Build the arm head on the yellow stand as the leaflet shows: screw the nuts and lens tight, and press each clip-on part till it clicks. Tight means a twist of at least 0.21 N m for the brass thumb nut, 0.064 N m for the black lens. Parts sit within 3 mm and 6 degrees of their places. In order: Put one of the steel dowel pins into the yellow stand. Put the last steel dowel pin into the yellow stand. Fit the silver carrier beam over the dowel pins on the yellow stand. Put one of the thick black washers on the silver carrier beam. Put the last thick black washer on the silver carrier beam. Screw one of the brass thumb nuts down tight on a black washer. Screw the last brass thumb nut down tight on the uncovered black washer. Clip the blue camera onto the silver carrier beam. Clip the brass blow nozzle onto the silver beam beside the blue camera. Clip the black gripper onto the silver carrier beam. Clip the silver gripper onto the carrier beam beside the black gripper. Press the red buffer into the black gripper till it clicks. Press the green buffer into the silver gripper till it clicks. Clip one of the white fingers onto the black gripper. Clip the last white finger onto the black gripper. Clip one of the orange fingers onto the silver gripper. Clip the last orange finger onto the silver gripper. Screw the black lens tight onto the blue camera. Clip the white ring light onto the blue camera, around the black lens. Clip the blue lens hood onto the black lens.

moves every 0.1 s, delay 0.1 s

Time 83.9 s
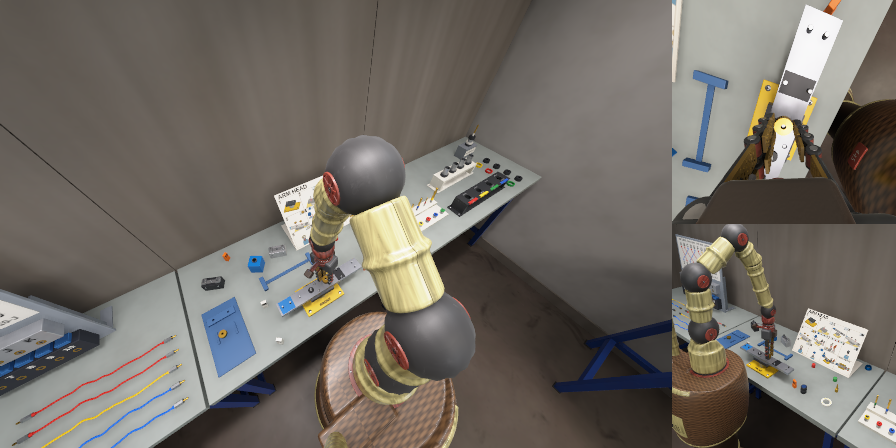C551 R487713350500600500567500426028e509550309

R501498501501560500500
R501498501501560500500
R502498501501561500500
R502498501501559500500
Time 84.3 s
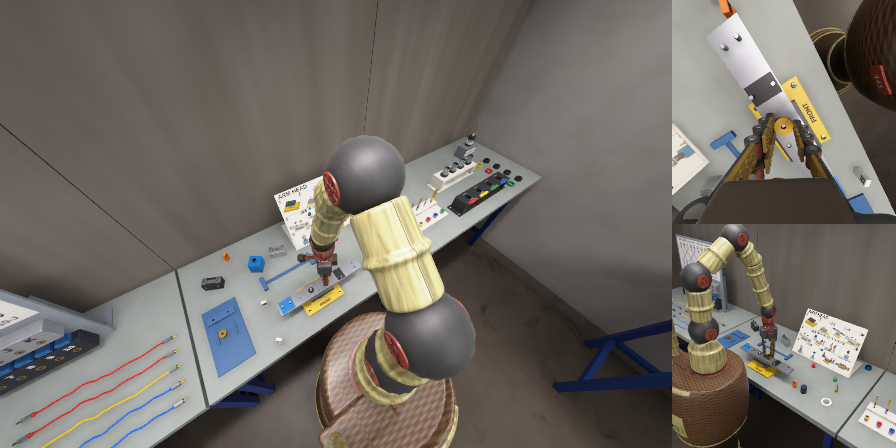C551 R487713350500600500486500401028e509550309

R502498500501548500500
R502498500500535500510
R502498500500522500509
R502498500501510500500
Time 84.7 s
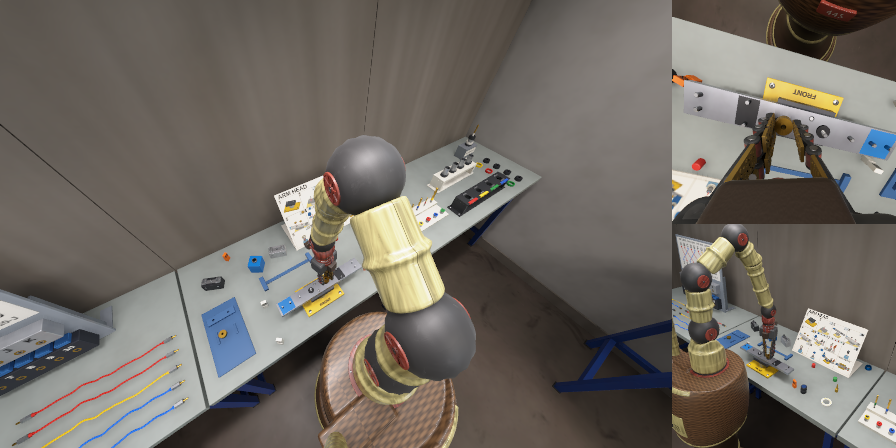C551 R487713350499600500430500429028e509550309

R502498500501493500500
R502499499500477500500
R501499499500460500500
R501499500500448500500
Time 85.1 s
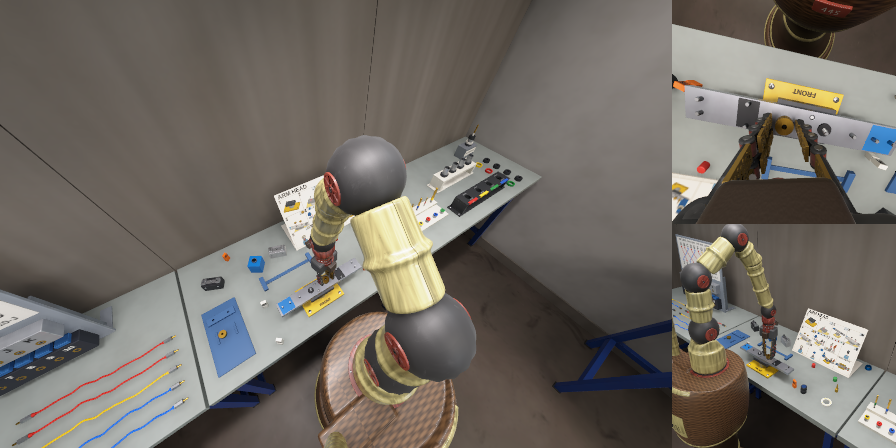C551 R487713350499600501437500422037e509550309

R501499500500443500500
R501499499500442500500
R501498499500442500500
R501498499500442500500
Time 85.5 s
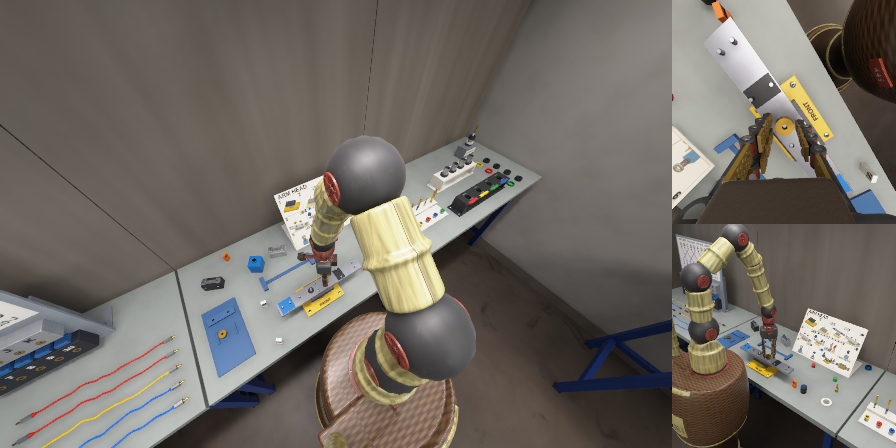C551 R487714350499600501512501401037e509551309

R501499499500442500500
R502499500500442500500
R502499500500442500500
R501498500500442500500
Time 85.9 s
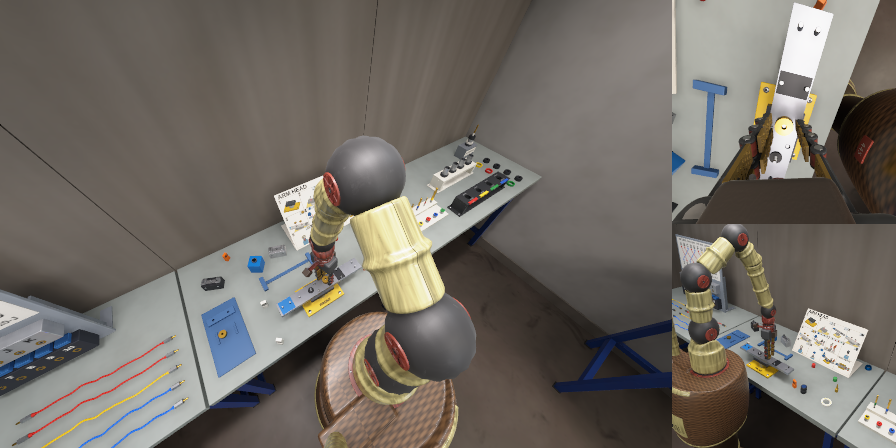C551 R487713350500600501588501453037e509551309

R501498499500442500500
R501498499500442500500
R501499499500442500500
R501499500500442500500
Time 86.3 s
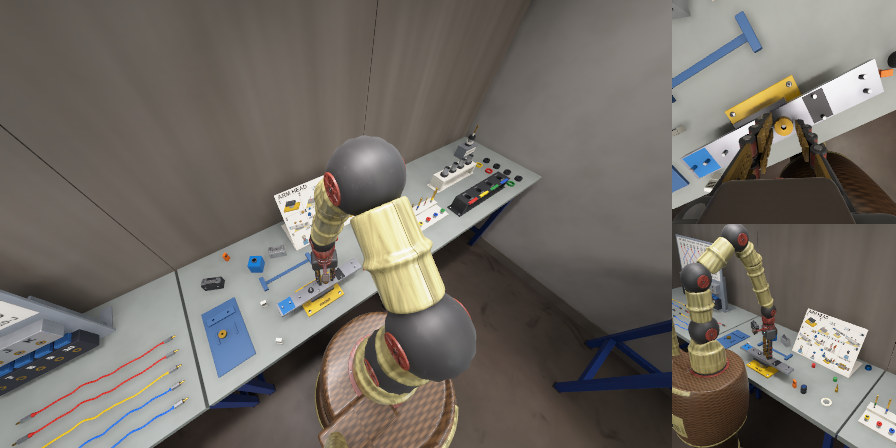C551 R487713349500600501594500535037e509550309

R501499500500442500500
R501499500500444500500
R501499499500454500500
R501498499500467500482
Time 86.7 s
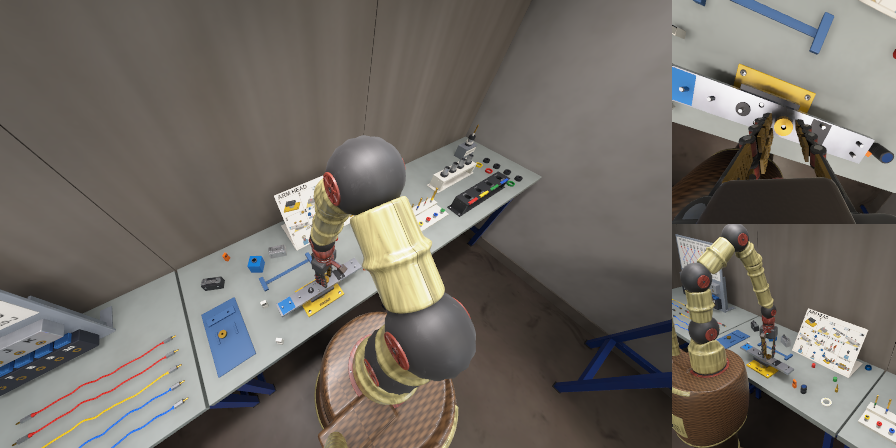C551 R487714350500600501538500592037e509551309

R501498499500482500500
hold
hold
hold
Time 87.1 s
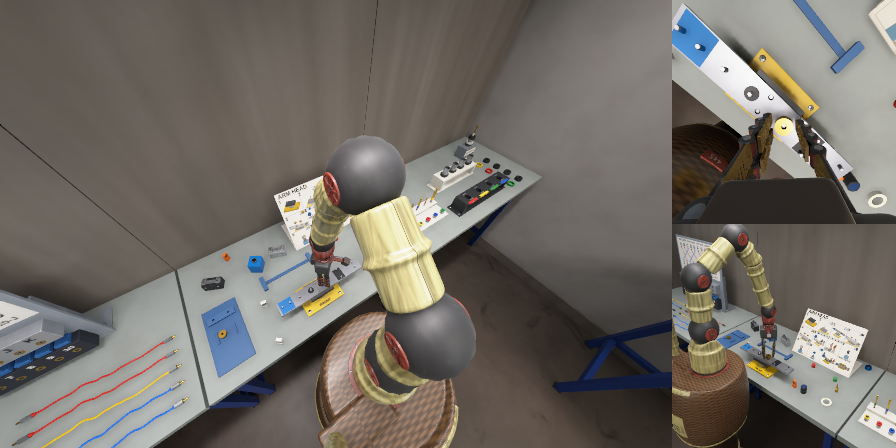C551 R487713349500600500516500599037e509550309

hold
hold
hold
hold
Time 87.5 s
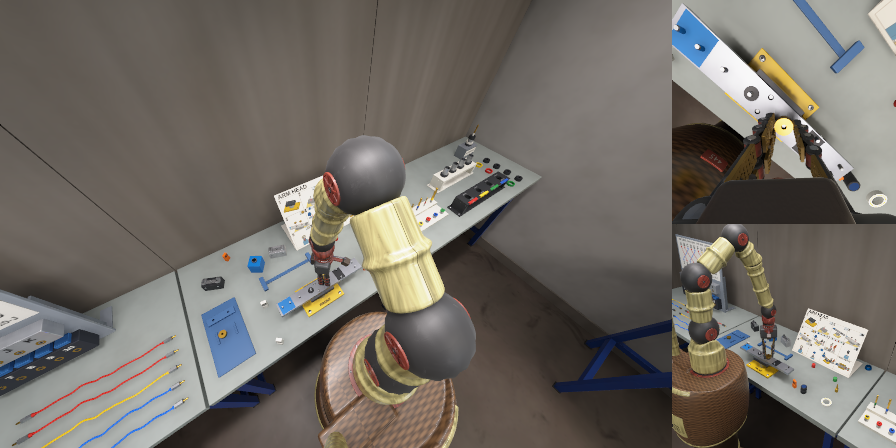C551 R487713349500600500517500599028e509550309

hold
hold
hold
R501499500500510500500
R501499500500522500500
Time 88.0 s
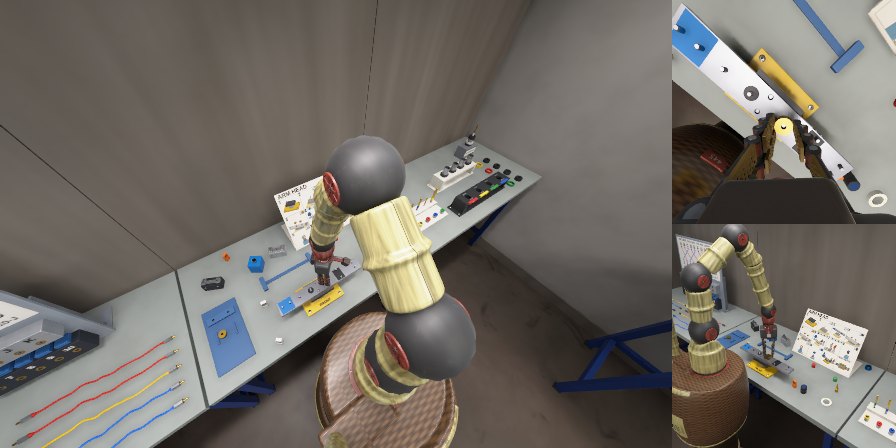C551 R487713350500600500522500598027e509551309

R501499500500535500500
R501499500501544500500
R501499500501549501500
R501499500501550501500
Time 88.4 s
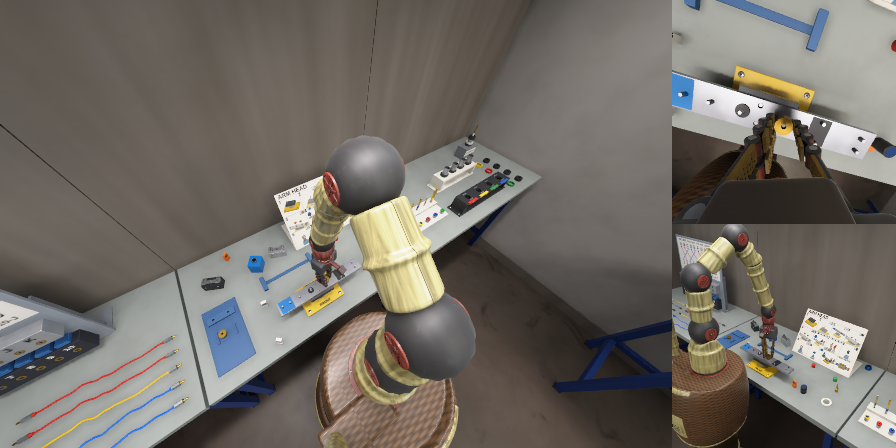C551 R487713350500600501573500568027e509551309

R500499500500550500500
R500499500500550500500
R501499501500550500500
R501499501501550500500
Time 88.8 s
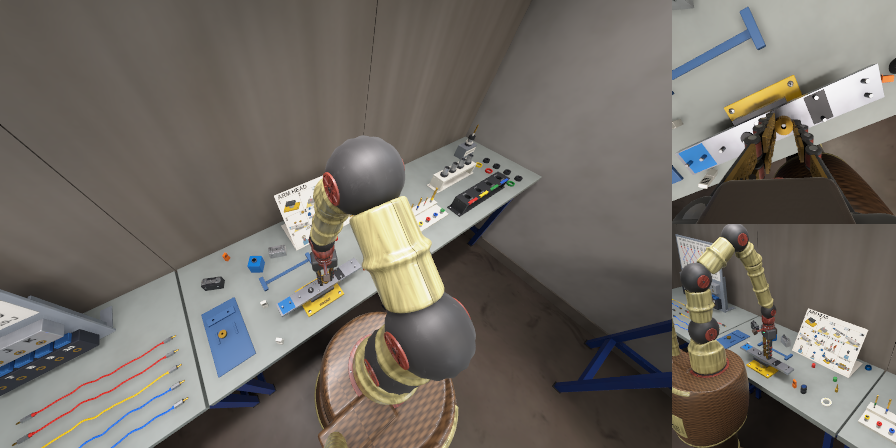C551 R487713350500600500600500502027e509551309

R501499501501550500500
R501499501501550500500
R501499501501550500500
R501499501501548500500
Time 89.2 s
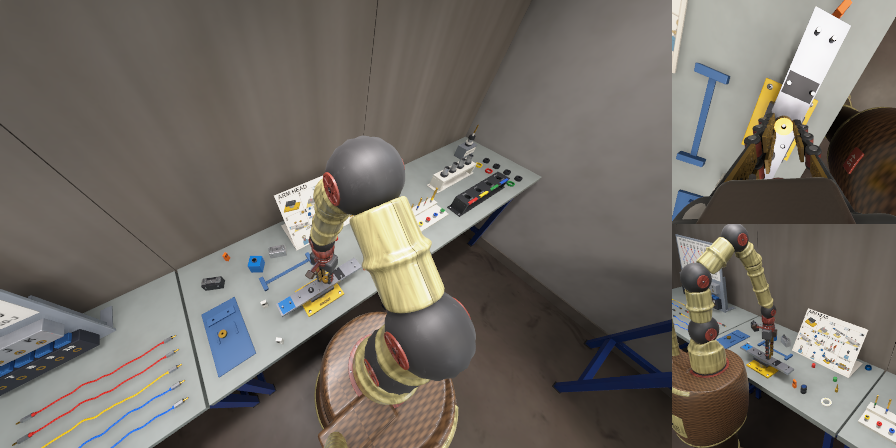C551 R487714350500600500576500435027e509551309

R502499501501540500500
R502499501501531500500
R502499501501525500500
R502499501501522500500
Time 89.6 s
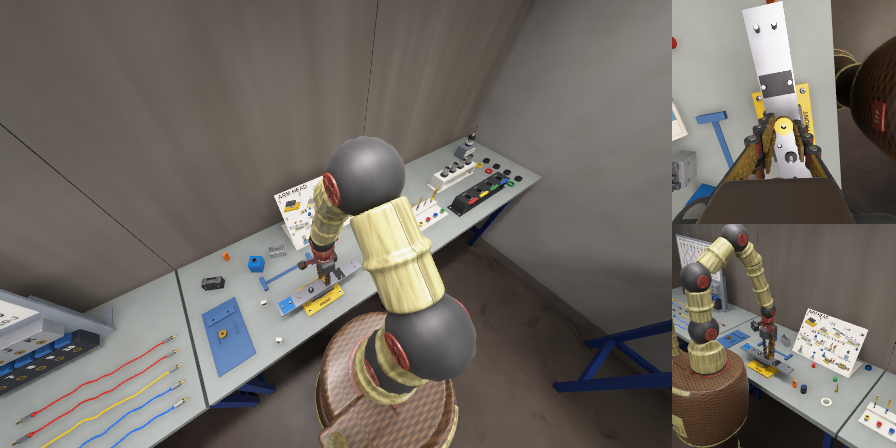C551 R487714350500600500536500407027e509551309

R502499501500521501500
R502499501500521501500
R502499500501521500500
R502499500501521499500
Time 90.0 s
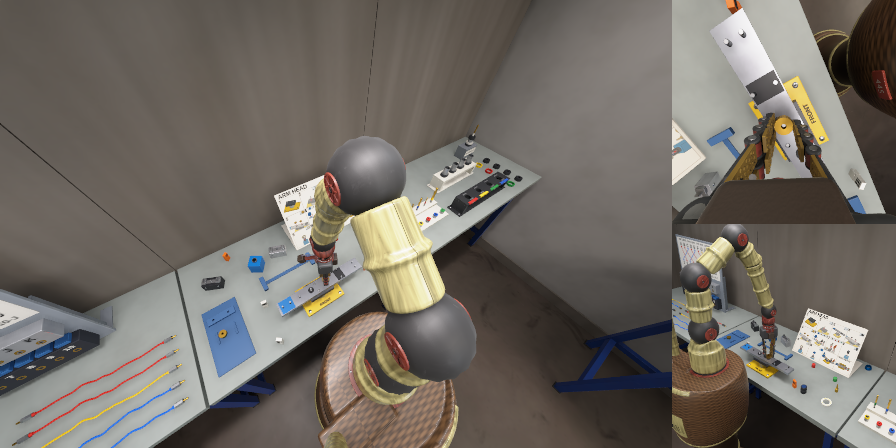C551 R487714350499600500506501400027e509551309

R503499500500516499500
R503499500500511500500
R503499500500508500500
R502499500500498500500
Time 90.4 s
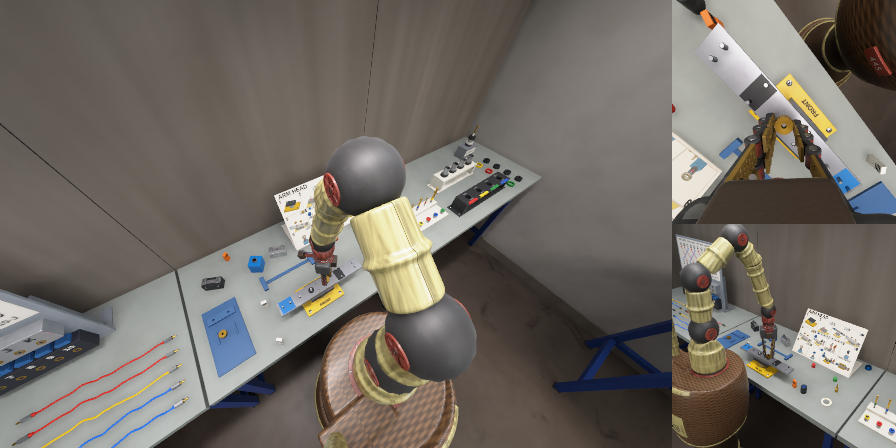C551 R487714350499600501489501401027e509551309

hold
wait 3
R501499500500500500500
hold
hold
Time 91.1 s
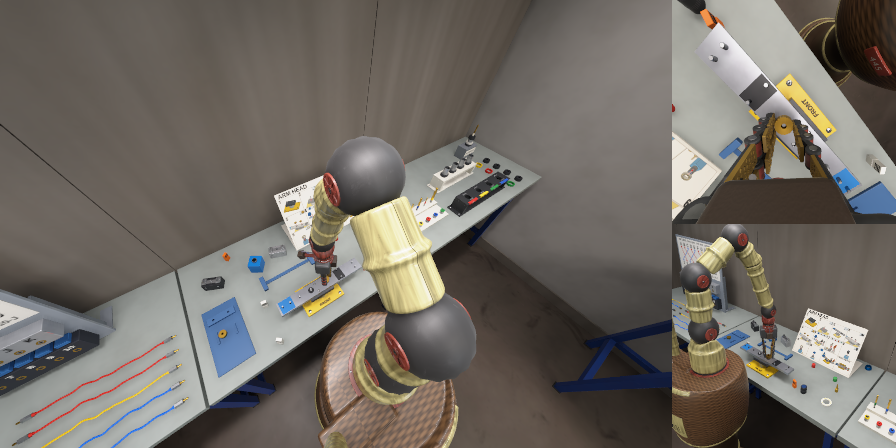C551 R487714350499600500491500400027e509551309

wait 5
R501499500500500500513
hold
hold
hold
hold
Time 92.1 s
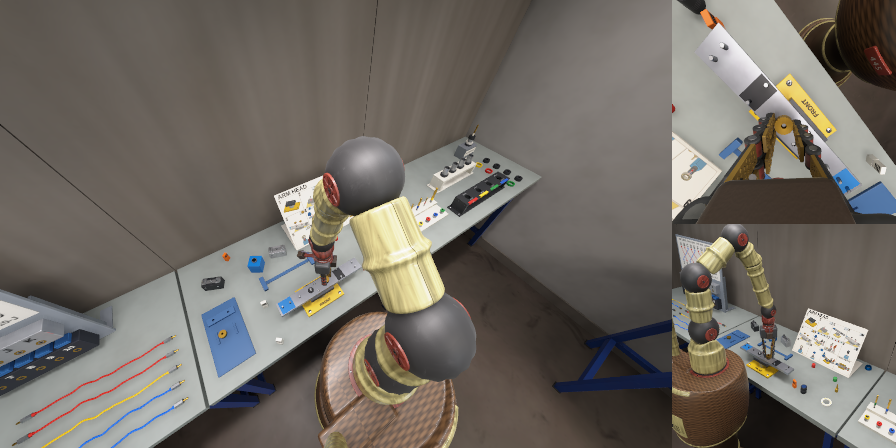C551 R487714350500600501491501400029e509551309

hold
hold
hold
hold
hold
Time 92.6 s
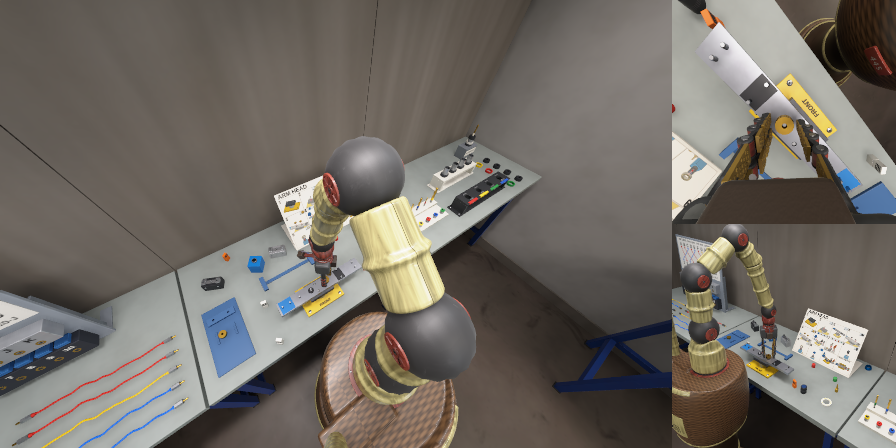C551 R487714350500600501491500400040e509551309

R500488498500498500500
R497477497500497500500
R487469492500494500500
R475470485500489500500
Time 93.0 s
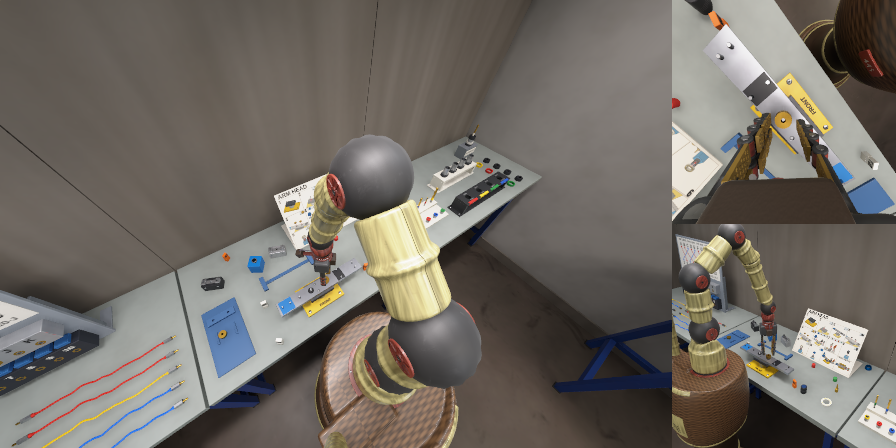C551 R484706348500600501496501400040e510546302

R458479479500479500500
R446492473499470500500
R440504470499462500500
R438511469499457501500
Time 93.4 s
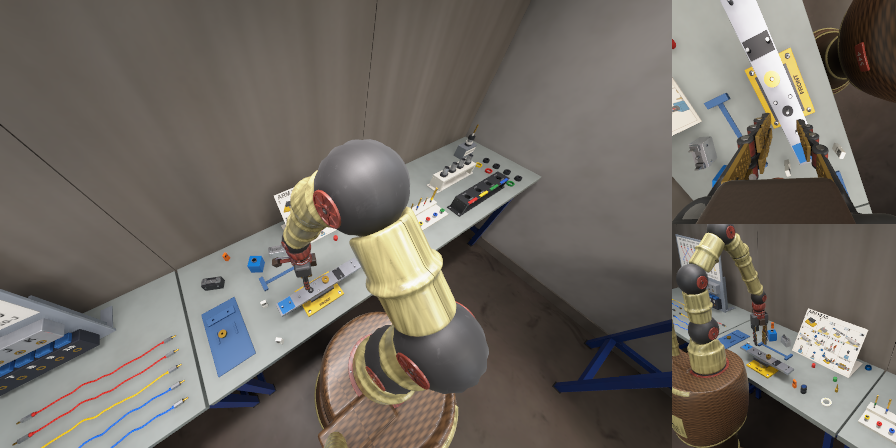C551 R463702338501600501535501406040e503545296

R439514468499454501500
R440513468499452501500
R441513468498450501500
R441514469498450501500
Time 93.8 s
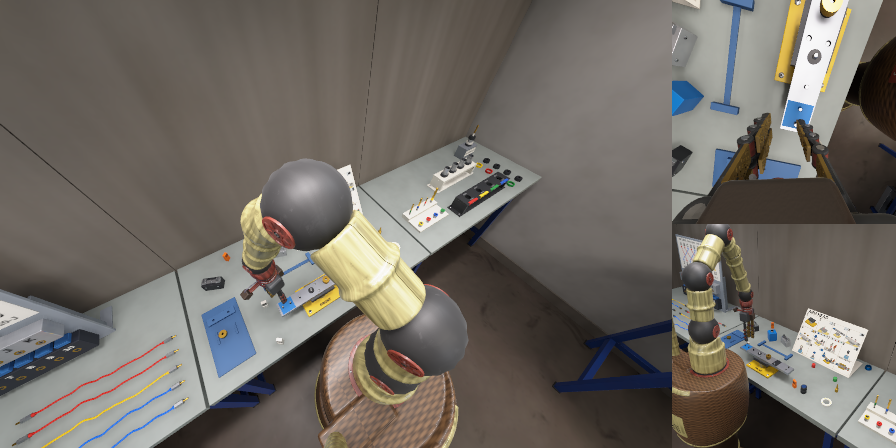C551 R438708325501600501587500450040e487551294

R440514469499451502500
R439514469499452502500
R440514468499455501500
R441515469499459501500
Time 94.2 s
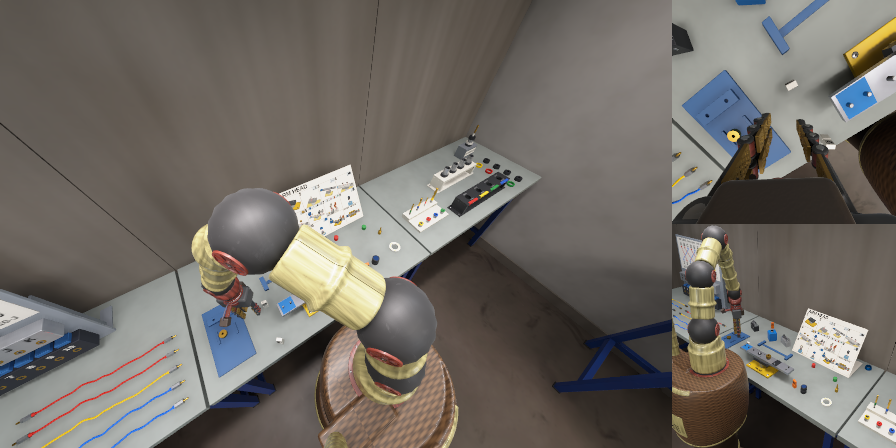C551 R413714312501600501599499517040e470560290

R443516471499466502500
R450518474499473502500
R465517481499482501500
R480514489499491501500
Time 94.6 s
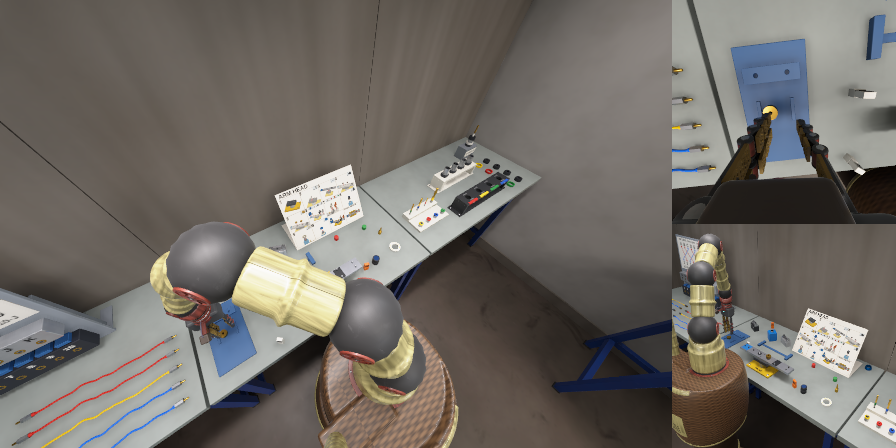C551 R392721301501600501584499554040e457570286

R492508495499496502500
hold
hold
hold
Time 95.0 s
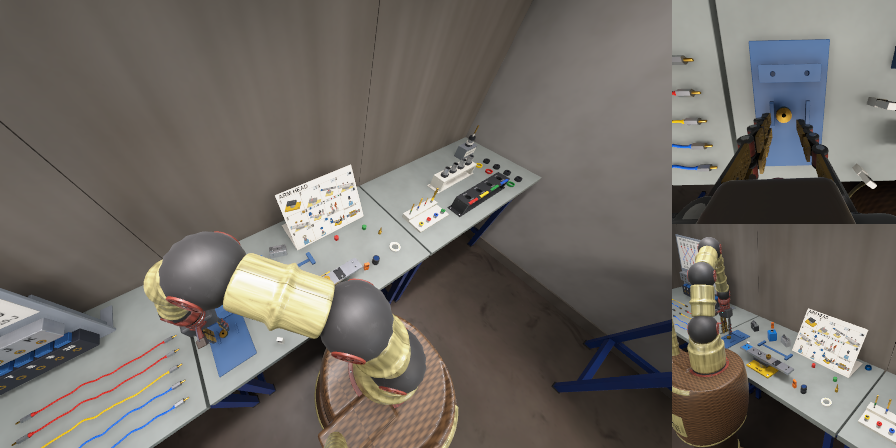C551 R390723300500600500582500557040e455572285

R499510503500502501500
R498520505
R499523504500502500500
R500517502
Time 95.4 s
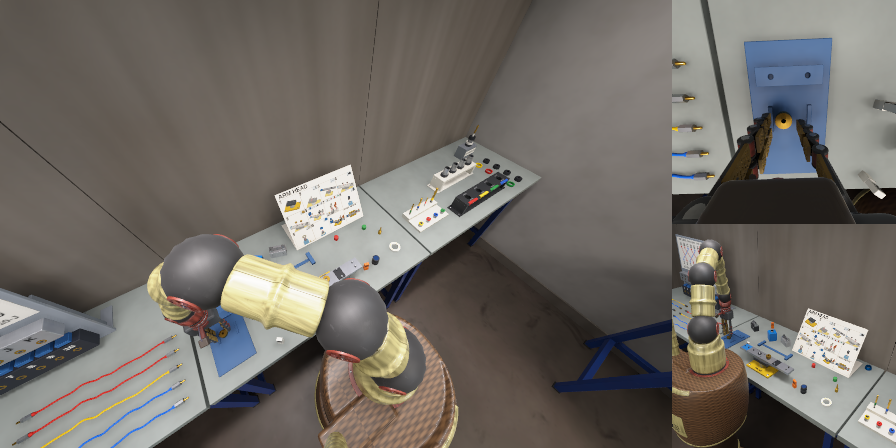C551 R389729301499600500583501556040e452576287

R501508500
hold
hold
R502498499500500501484
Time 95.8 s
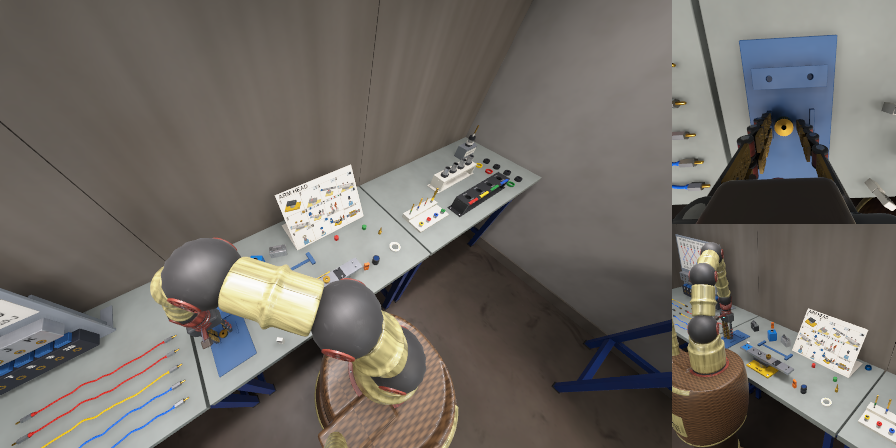C551 R389733301499600500584501555040e450579287

hold
hold
R501498500
hold
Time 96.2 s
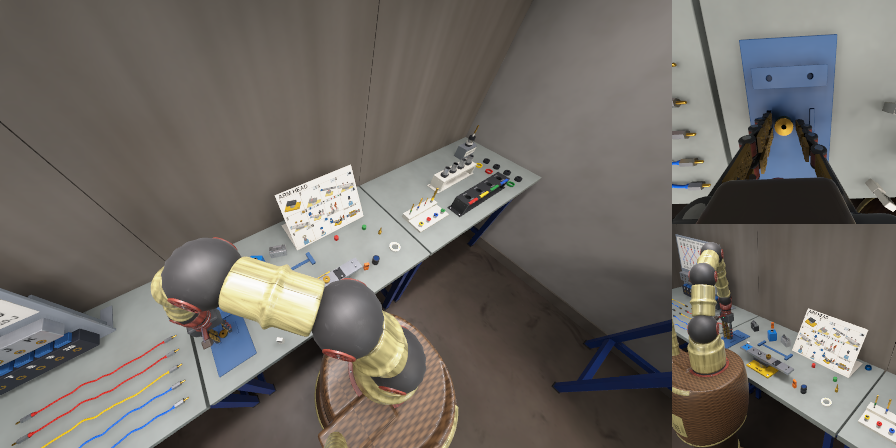C551 R389733301499600500584501555031e451579287

hold
hold
hold
R501498500500500500495
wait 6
R503489500500499500500
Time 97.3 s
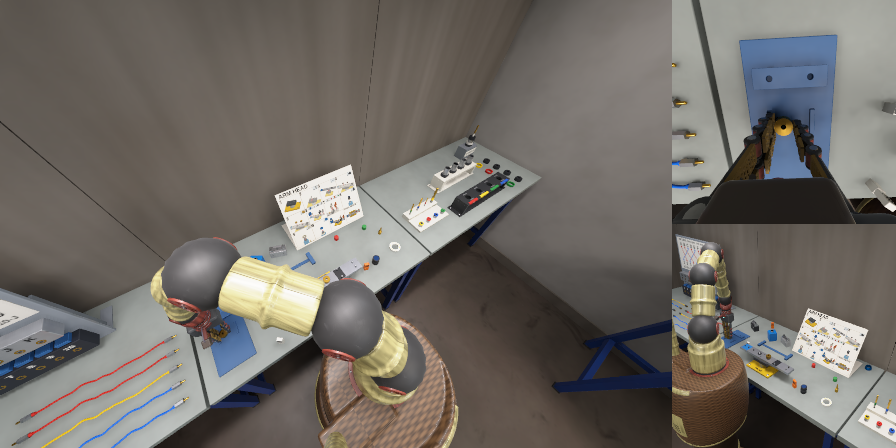C551 R389733301499600500584501555028e450579287

R506478501500498500500
R516465506500493500500
R530459512500486499500
R544462519500474500500
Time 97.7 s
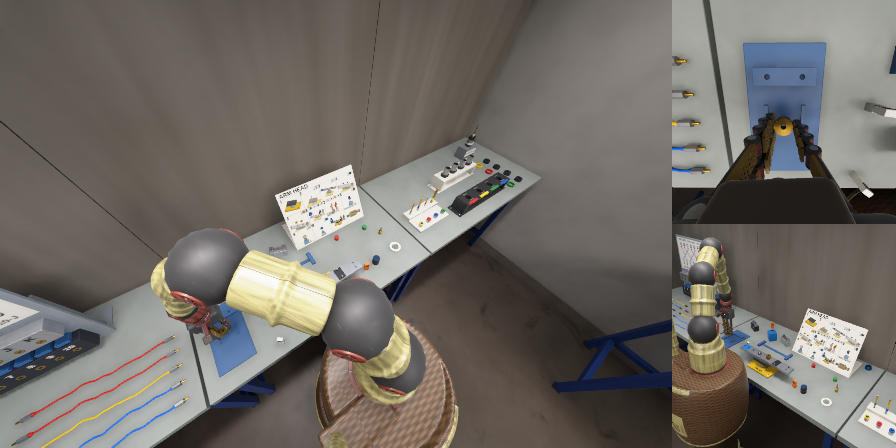C551 R395721304498600500577501564028e460569288

R553470523500465499500
R556480524501458499500
R554485523501455498500
R552489522501453498500
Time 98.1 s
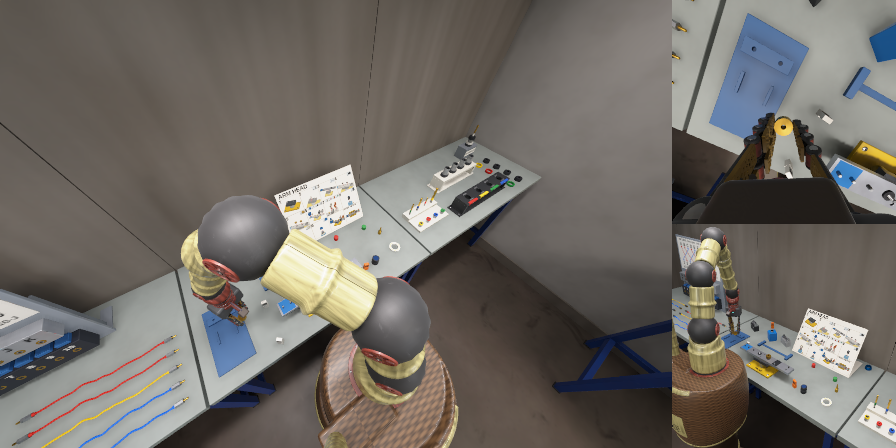C551 R416712314498600500530501595028e474557291

R550490521501453498500
R549490521501453499500
R549489521500453499500
R550489521500453499500
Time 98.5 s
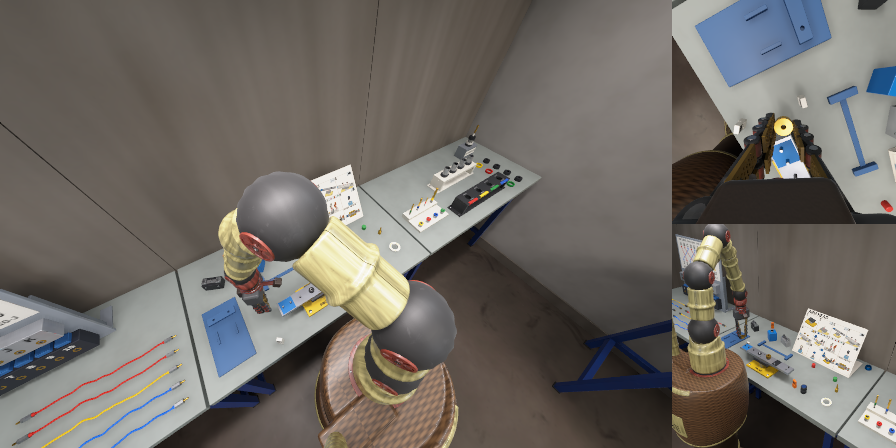C551 R436708323498600500463500593028e487551294

R552490522501453499500
R555490523501453499500
R557492524501454499500
R554497523501461499500
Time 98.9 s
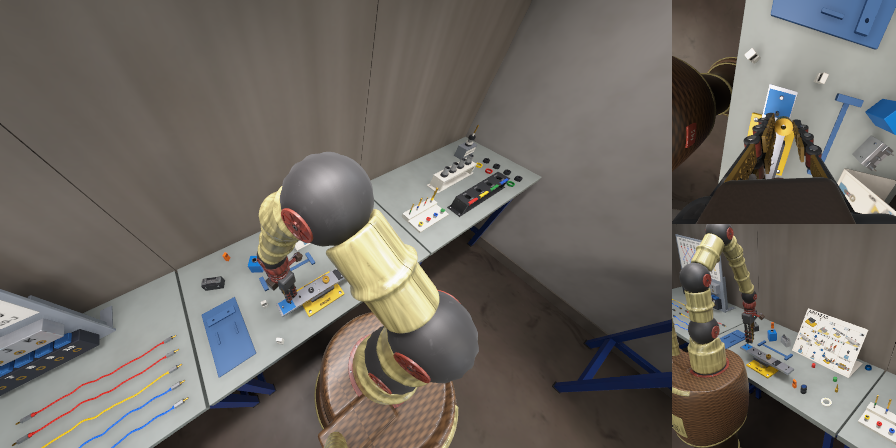C551 R458704333498600500413498549028e500547296

R548503520501470498500
R533509513501482498500
R517512507501491499500
R507509503
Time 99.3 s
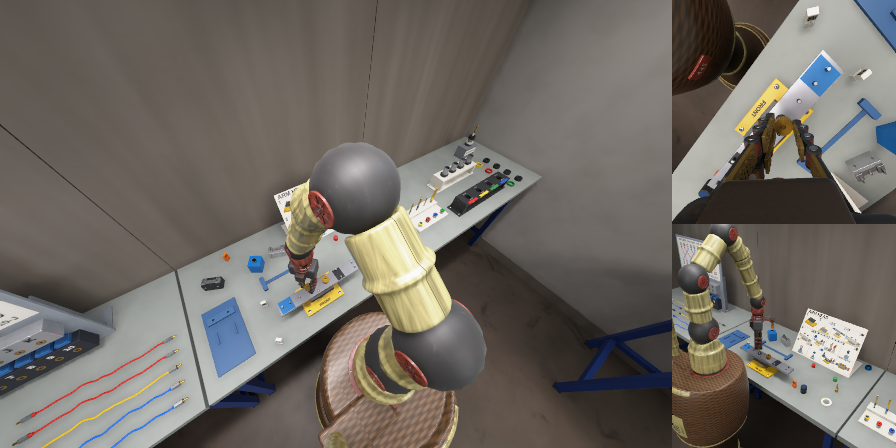C551 R471708339499600500402499521028e504547300

hold
R502498499500500500500
hold
hold
